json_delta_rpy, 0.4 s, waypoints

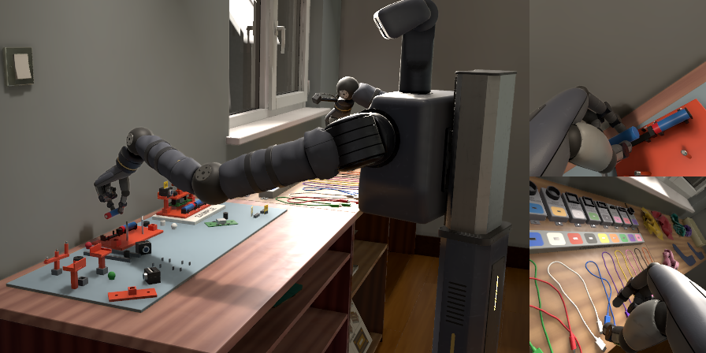R 573 -498 210, -4 -8 -100, 81 -59 1, 13, tips 15 27 124, 15 66 126, 7 44 74, -10 40 66, -22 39 60. L 768 282 97, -1 -4 -100, -97 -26 2, 3, tips 16 -34 124, 19 -59 125, 6 -45 63, -10 -42 56, -22 -42 51. Base. Camera -587 1343 551, 61 -77 -21, -78 -62 2

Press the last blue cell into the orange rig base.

{"right": {"position": {"x": -0.5, "y": 0.5, "z": 0.5}, "grip": 0.12, "thumb": {"thumb_x": -0.1, "thumb_y": -0.2, "thumb_z": 0.0}, "index": {"index_x": 0.0, "index_y": 0.2, "index_z": 0.0}, "middle": {"middle_x": -0.1, "middle_y": -0.1, "middle_z": -0.1}, "ring": {"ring_x": 0.0, "ring_y": 0.1, "ring_z": 0.0}, "little": {"little_x": 0.3, "little_y": 0.0, "little_z": 0.0}}, "left": {"position": {"x": 13.2, "y": -0.5, "z": -43.4}, "rotation": {"roll": 0.4, "pitch": -0.3, "yaw": 3.5}, "grip": 0.00, "thumb": {"thumb_x": 5.0, "thumb_y": -21.0, "thumb_z": -8.0}, "index": {"index_x": 1.0, "index_y": 19.6, "index_z": -8.4}, "middle": {"middle_x": 0.0, "middle_y": 0.7, "middle_z": -0.4}, "ring": {"ring_x": -0.2, "ring_y": -0.2, "ring_z": -0.3}, "little": {"little_x": 0.7, "little_y": 0.8, "little_z": 0.6}}}
